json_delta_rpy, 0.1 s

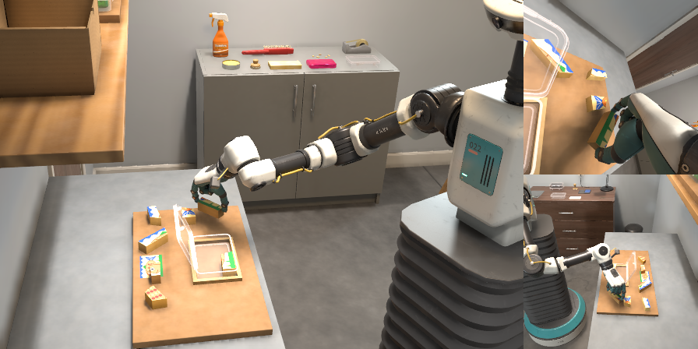R 375 -594 75, -17 -11 -98, 49 -87 1, 49, tips 15 3 124, 15 91 126, 6 44 67, -10 41 60, -22 40 55. Base. Camera 1057 676 952, -49 -73 -48, -84 54 4

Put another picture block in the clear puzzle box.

{"arm": {"position": {"x": 3.3, "y": -2.5, "z": 1.6}, "rotation": {"roll": 0.0, "pitch": -0.2, "yaw": 4.1}, "grip": 0.36}}
